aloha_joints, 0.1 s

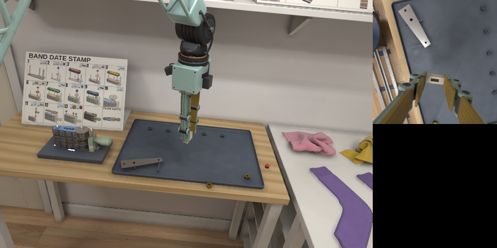R joints 31 32 102 -2 46 81, 679 -392 149, 0 -2 -100, 93 -36 1, 41. Torso joints 23. Base. Camera -104 -395 644, 86 1 -52, 6 -100 8
[0.536, 0.556, 1.775, -0.026, 0.797, 1.417, 0.23, 0.023, 0.000, 0.000, 0.000]

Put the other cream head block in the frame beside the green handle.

[0.473, 0.530, 1.817, -0.009, 0.795, 1.388, 0.18, 0.023, 0.000, 0.000, 0.000]
